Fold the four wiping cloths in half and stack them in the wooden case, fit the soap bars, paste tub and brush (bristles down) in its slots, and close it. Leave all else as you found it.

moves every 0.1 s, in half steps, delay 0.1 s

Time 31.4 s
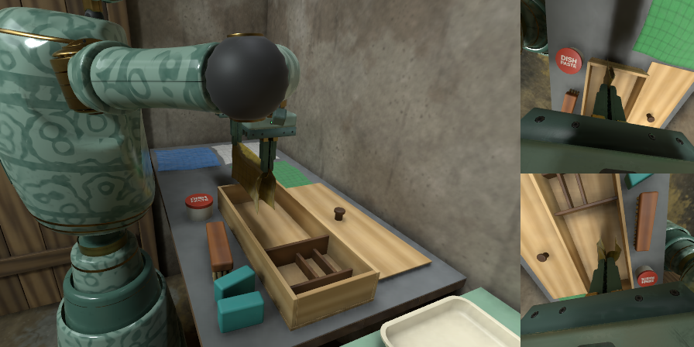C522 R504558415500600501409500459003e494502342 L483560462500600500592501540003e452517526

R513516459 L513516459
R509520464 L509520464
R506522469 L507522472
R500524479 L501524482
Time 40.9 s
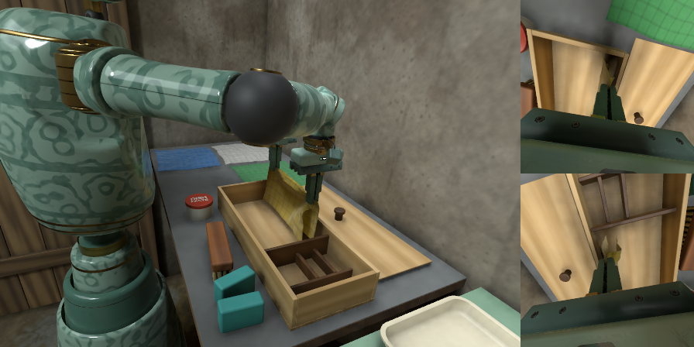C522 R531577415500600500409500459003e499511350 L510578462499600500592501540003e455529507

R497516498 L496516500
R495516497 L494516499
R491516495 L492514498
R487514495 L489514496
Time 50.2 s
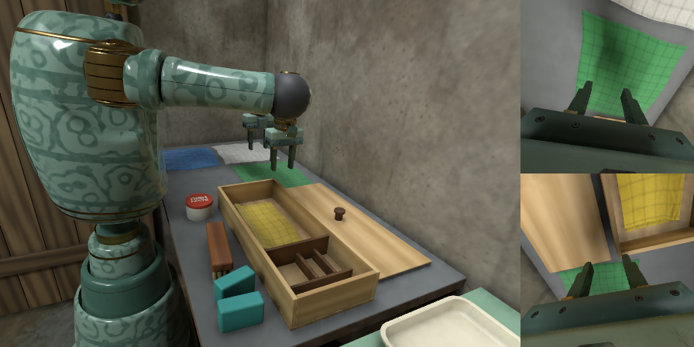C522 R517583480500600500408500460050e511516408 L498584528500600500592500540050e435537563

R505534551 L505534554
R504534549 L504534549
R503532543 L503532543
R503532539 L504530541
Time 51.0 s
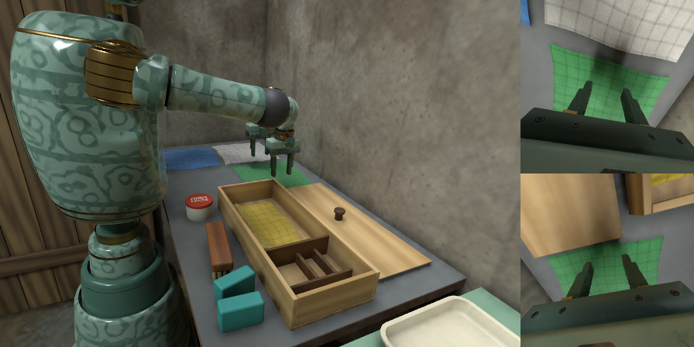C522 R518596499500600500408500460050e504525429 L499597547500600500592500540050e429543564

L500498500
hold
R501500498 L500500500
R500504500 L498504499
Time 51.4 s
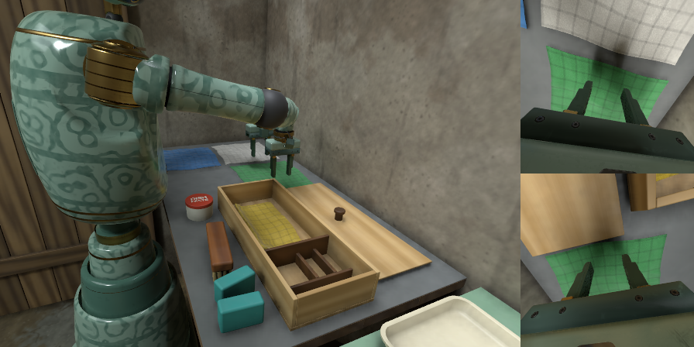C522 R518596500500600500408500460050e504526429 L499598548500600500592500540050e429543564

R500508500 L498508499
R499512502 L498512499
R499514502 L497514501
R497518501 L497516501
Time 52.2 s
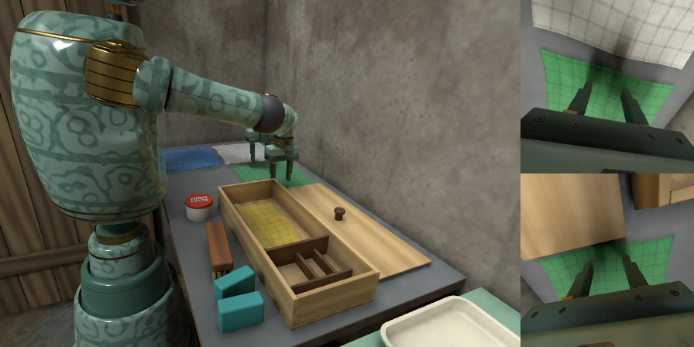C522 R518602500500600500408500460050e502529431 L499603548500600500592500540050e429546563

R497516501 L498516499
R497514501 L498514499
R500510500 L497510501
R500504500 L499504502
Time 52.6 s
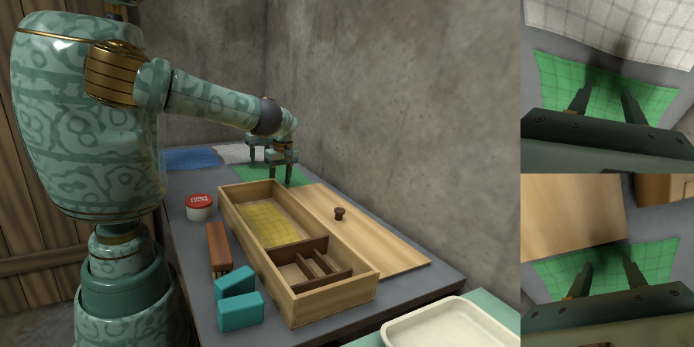C522 R518606500500600500408500460050e501531432 L499607548500600500592500540050e428547562

hold
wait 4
R500500500
hold
hold
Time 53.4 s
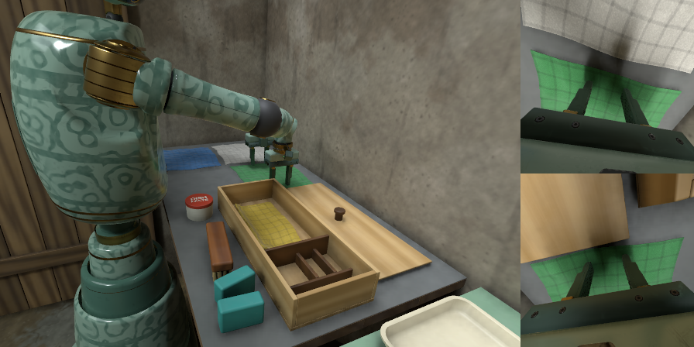C522 R518607501500600500408500460050e500532432 L499607548500600500592500540050e428547562

hold
R498502499 L498502499
R498506499 L498506499
R498510499 L500508500
R498508499 L500508500
R500504500
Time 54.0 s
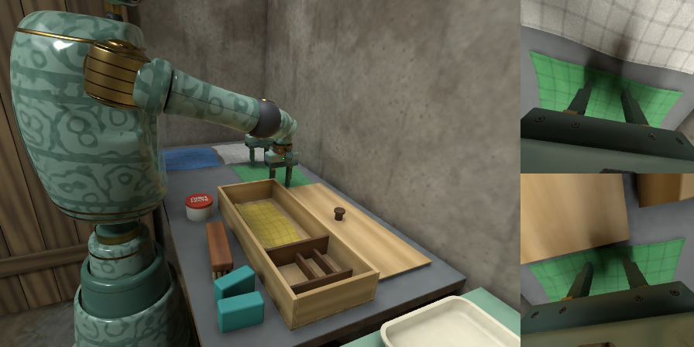C522 R518608500500600500408500460050e500533432 L499609548500600500592500540050e428548562

hold
R498504499500502500500 L500500500
hold
hold
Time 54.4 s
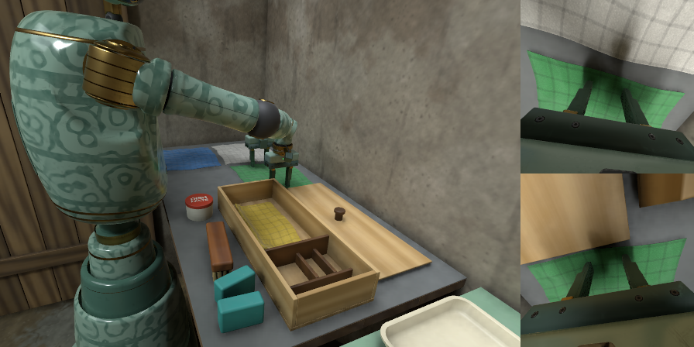C522 R518608500500600500408500460050e500533433 L499609548500600500592500540050e428548561

R500504500500500500497 L498500499500500500497
L498500499500500500496
R500504500500500500497
hold
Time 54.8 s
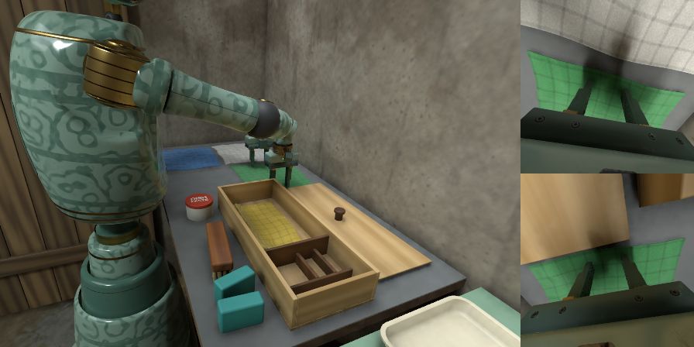C522 R518608501500600500408500460047e500533433 L499609548500600500592500540050e428548561

R498504499500500500497
L500500500500500500497
R500504500500500500497
L500500500500500500497
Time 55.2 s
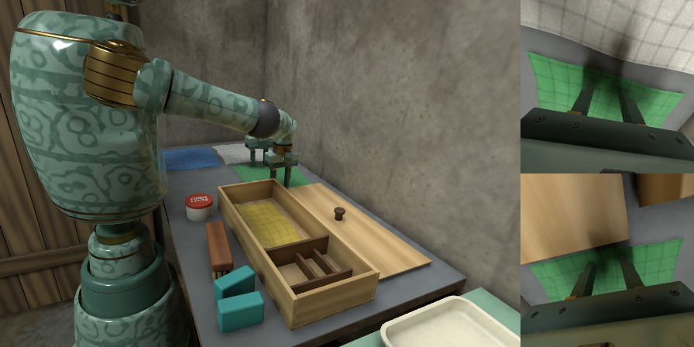C522 R518608501500600500408500460042e500533433 L499610548500600500592500540043e428548561

R500504500500500500497
L500500500500500500497
R499504497500500500497
L500498500500500500497
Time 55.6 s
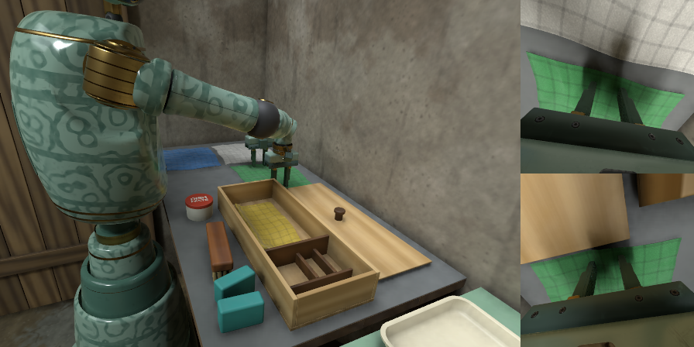C522 R518608501500600500408500460037e500533433 L499610548500600500592500540037e428548561

R499504497500500500497
L500498500500500500497
R501504498500500500497 L500500500
L500500500500500500497
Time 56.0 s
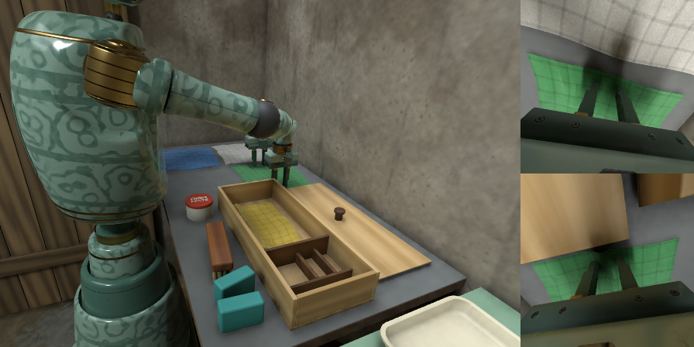C522 R518608501500600500408500460032e500533433 L499609548500600500592500540031e428548561

R501504498500502500497
L500500500500500500497
R501504498500500500497
L500500500500500500497
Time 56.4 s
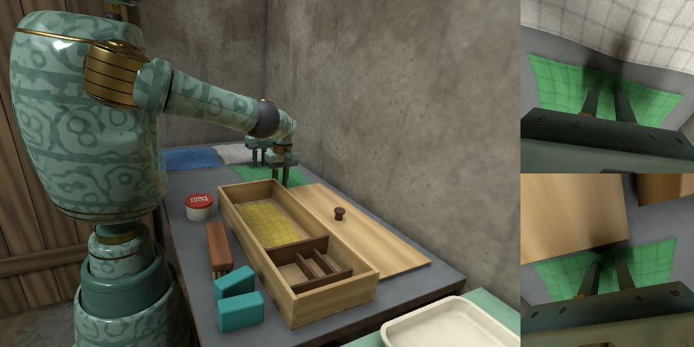C522 R518608501500600500408500461027e500533433 L499610548500600500592500540025e428548561

R501504498500500500497
L500498500500500500497
R499504497500500500497
L500500500500500500497
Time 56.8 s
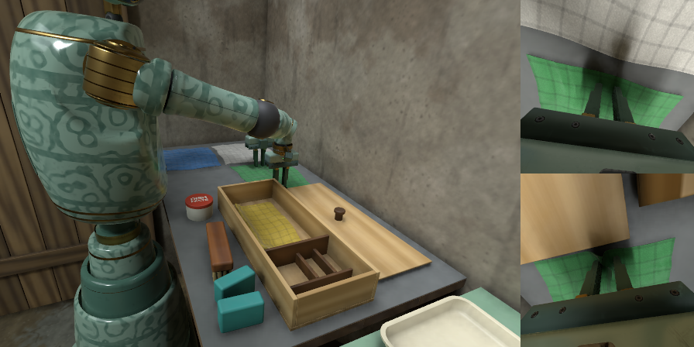C522 R518608501500600500408500460022e500533433 L499610548500600500592500540019e428548561

R501504498500500500497
L498500499500500500497
R501504498500500500497
L500498500500500500497
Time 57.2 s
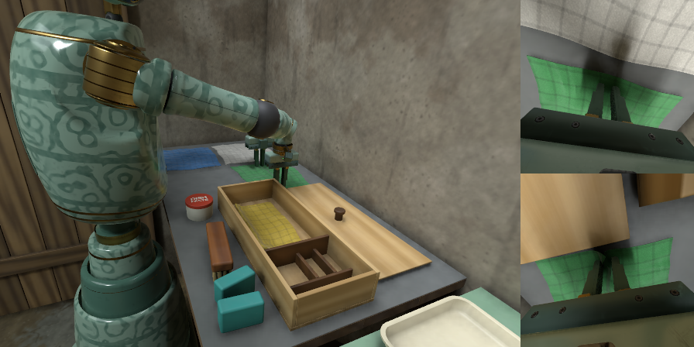C522 R518608501500600500408500460017e500533433 L499610548500600500592500540013e428548561

R499504497500500500497
L500500500500500500497
R501504498500500500497
L500500500500500500540
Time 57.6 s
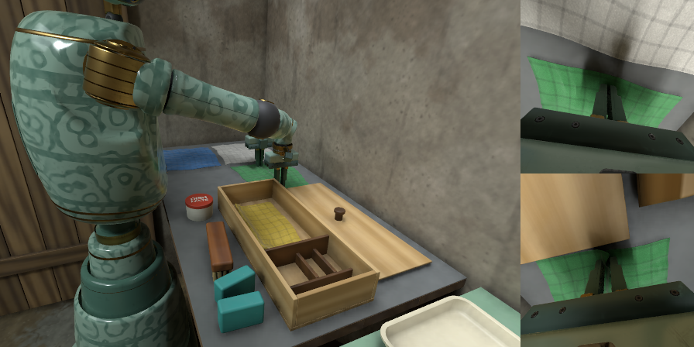C522 R518608501500600500408500460012e500533433 L499610548500600500592500540004e428548561

R501504498500500500497 L500498500500500500540
L500498500500500500535
hold
L500500500
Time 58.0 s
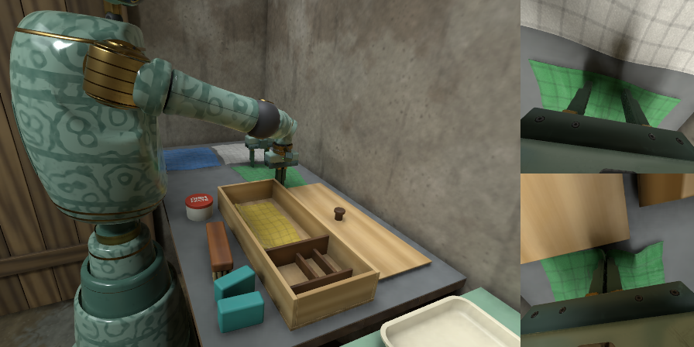C522 R518608501500600500408500460003e500533433 L499609548500600500592500540051e428548561

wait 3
L501502498
L501504498
L499504497
hold
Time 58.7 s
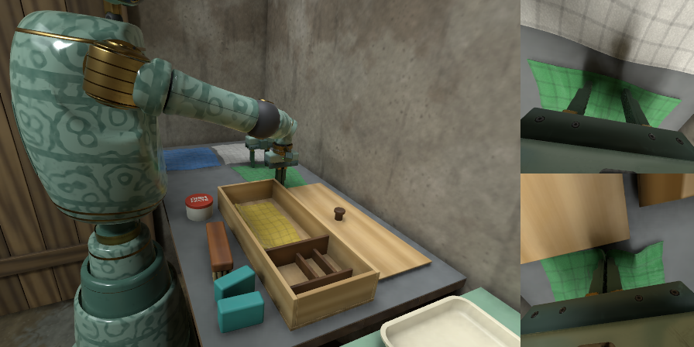C522 R518608501500600500408500460003e500533433 L499610548500600500592500540050e428548561

hold
hold
L500504500
hold
hold
L500504500500500500497
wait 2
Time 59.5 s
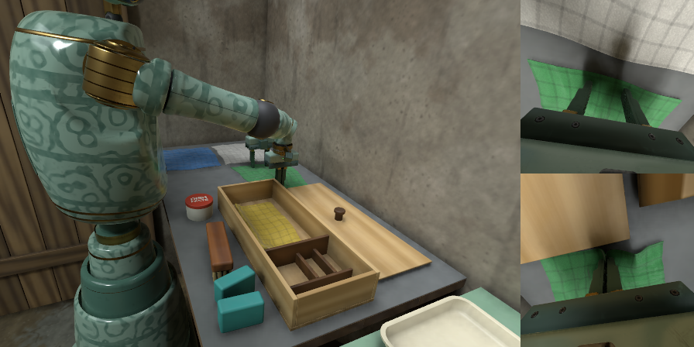C522 R518608501500600500408500460003e500533433 L499610548500600500592500540049e429548561

R498504499500502500500 L500504500501500498497
hold
L500504500501500498497
hold
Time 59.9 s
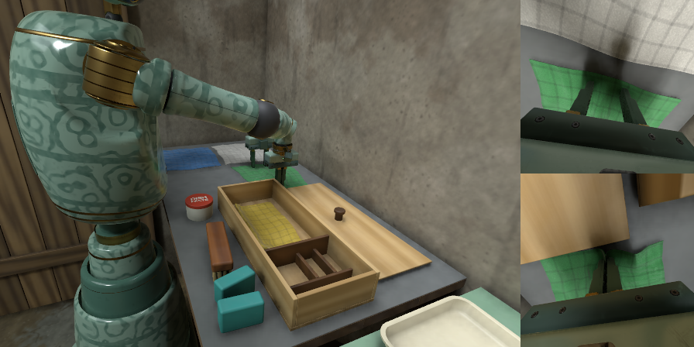C522 R518608501500600500408500460003e500533433 L499610548500600500592500540045e428548561

L500504500500500500497
hold
L502504501501500498497
hold
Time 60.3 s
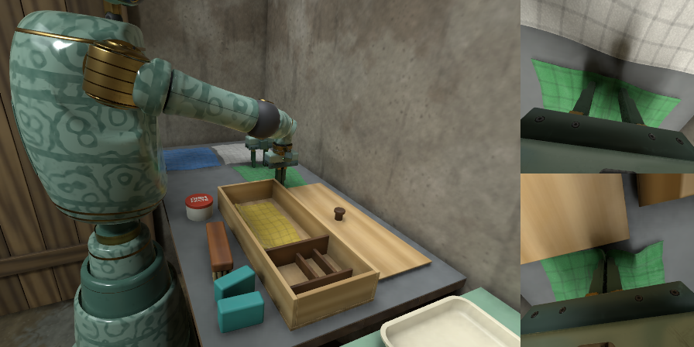C522 R518608501500600500408500460003e500533433 L499610548499600500592501540040e429548561

L500504500500500500497
hold
L500504500499502497497
hold
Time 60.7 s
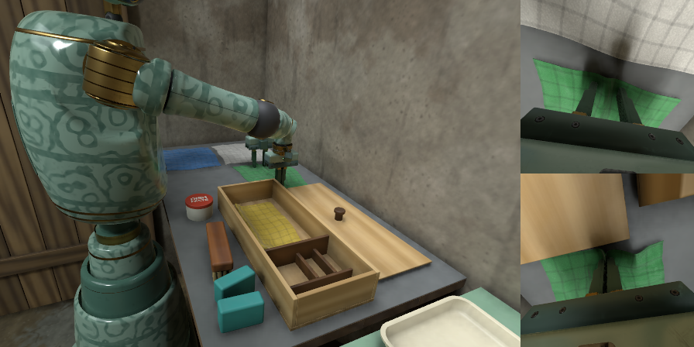C522 R518608501500600500408500460003e500533433 L499610548499600500592501540035e429548561

L500504500500500500497
hold
L502504501500500500497
hold
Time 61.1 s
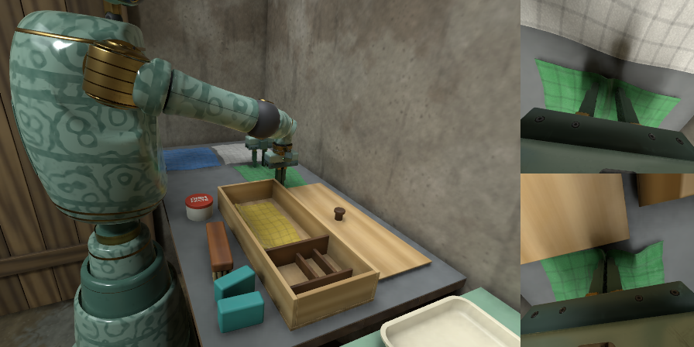C522 R518608501500600500408500460003e500533433 L499610548499600500592501540030e429548561

L500504500501500498497
hold
L500504500500500500497
hold
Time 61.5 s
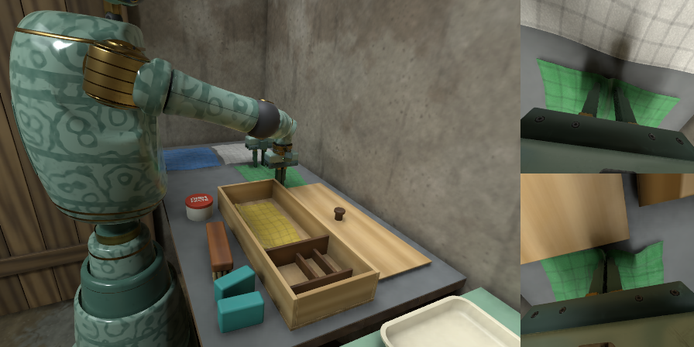C522 R518608501500600500408500460003e500533433 L499610548500600501592500540024e428548561

L500504500500500500497
hold
L500504500499500497497
hold
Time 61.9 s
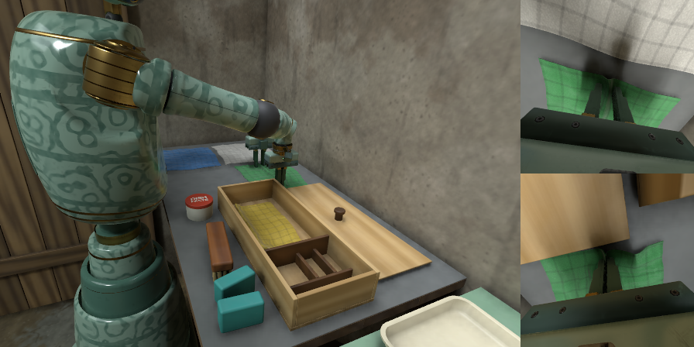C522 R518608501500600500408500460003e500533433 L499610548499600500592500540019e429548561

L500504500500500500497
hold
L500504500500500500497
hold
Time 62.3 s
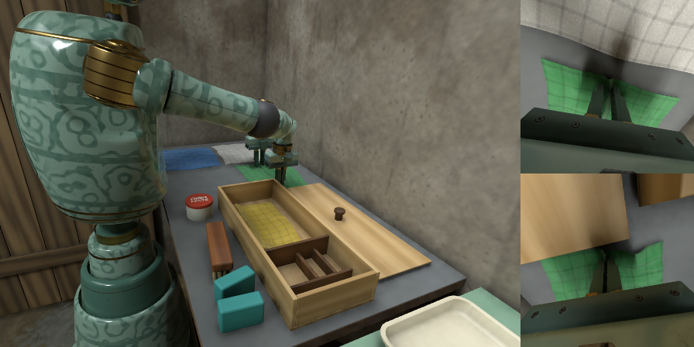C522 R518608501500600500408500460003e500533433 L499610548500600500592500540014e429548561

L500504500500500500497
hold
L500504500500500500497
hold
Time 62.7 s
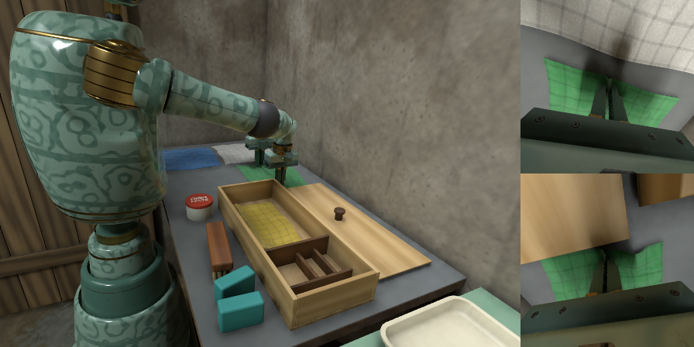C522 R518608501500600500408500460003e500533433 L499610548499600500592500540007e429548561

hold
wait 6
R501496498 L500494500
R501486498 L500484500
R500474500 L500474500
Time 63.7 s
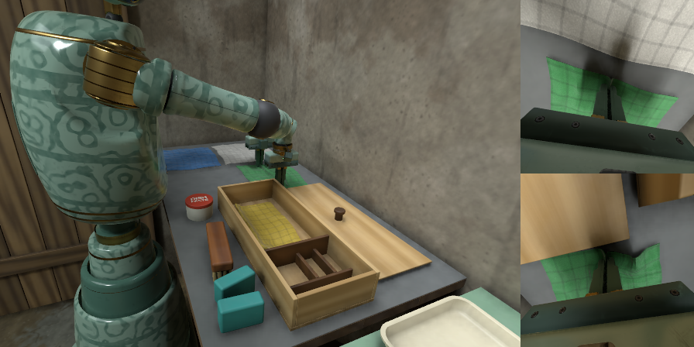C522 R518607501500600500408500460003e500533433 L499609548499600500592500540003e429548561

R500468500e509476496 L498466499
R500464500 L498462499
R500462500 L498462499
R500460500 L498460499
